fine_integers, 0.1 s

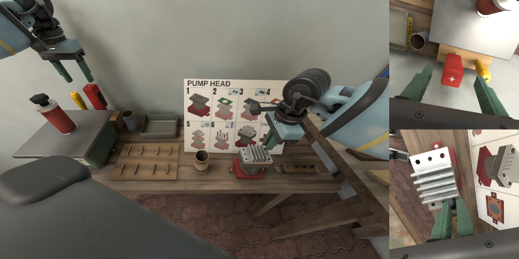R 545 -78 926, 1 0 -100, 92 40 1, 10. L 461 615 1051, 1 0 -100, -43 90 0, 68. Base. Head 24 47. Camera 192 32 1296, 62 28 -73, 41 -91 0
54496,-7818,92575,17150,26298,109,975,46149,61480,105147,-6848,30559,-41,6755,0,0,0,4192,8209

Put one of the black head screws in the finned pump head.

54496,-7818,92075,17151,26296,109,48,46150,61475,105147,-6847,30561,-40,6755,3,0,0,4185,8203
